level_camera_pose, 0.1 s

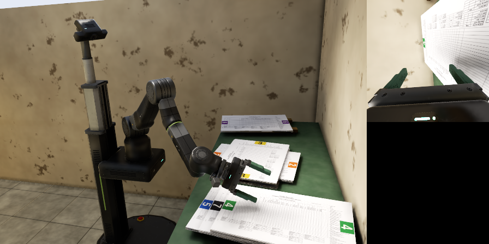R 230 576 949, 89 37 -28, -35 93 12, 110. Base. Camera 1562, -2 33 95, 100 6 0
R558644487589537472465593512110 B500500500

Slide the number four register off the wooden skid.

R558644482586535463468594514110
